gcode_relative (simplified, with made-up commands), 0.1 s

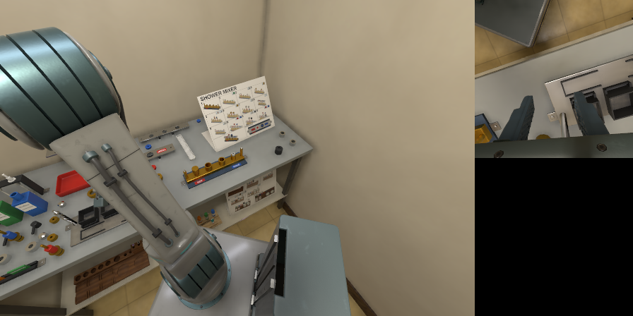R 376 -150 154, 0 1 -100, 88 47 1, 48. Base. Head -77 49. Camera -60 73 736, 14 -64 -75, -98 -22 0

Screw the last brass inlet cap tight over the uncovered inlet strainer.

M100 (base) -8.6 0.1 -1.6
